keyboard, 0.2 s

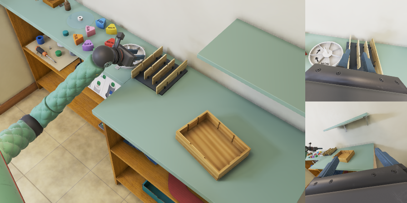R 281 900 186, 38 7 92, 92 7 -38, 110. L -63 1012 1074, 64 50 59, 68 0 -74, 36. Base. Camera 1979, 0 78 62, 100 0 0

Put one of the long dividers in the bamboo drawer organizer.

L> d13 f19 w29 k2 q4 j2
